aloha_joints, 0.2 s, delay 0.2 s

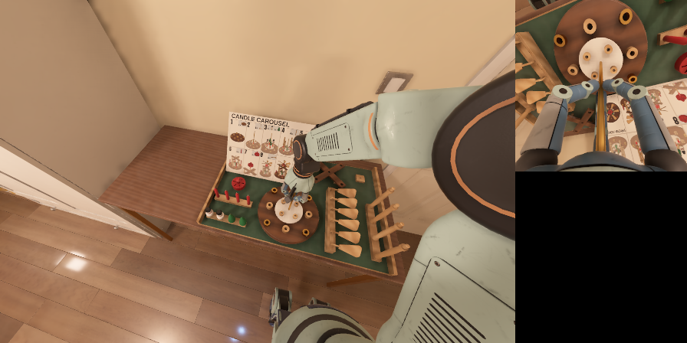R joints -24 17 117 -5 39 -15, 375 173 178, 0 0 -100, 73 69 0, 8, tips 0 -12 147, 10 5 147, -10 6 147. Torso joints 282. Base. Camera 43 228 744, 57 15 -80, 25 -97 0
[-0.423, 0.301, 2.041, -0.085, 0.678, -0.270, 0.05, 0.000, -0.012, 0.147, 0.010, 0.005, 0.147, -0.010, 0.006, 0.147, 0.282, 0.000, 0.000, 0.000]

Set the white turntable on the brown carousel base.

[-0.422, 0.303, 2.040, -0.084, 0.677, -0.271, 0.20, 0.000, -0.023, 0.147, 0.019, 0.011, 0.147, -0.020, 0.012, 0.147, 0.282, 0.000, 0.000, 0.000]
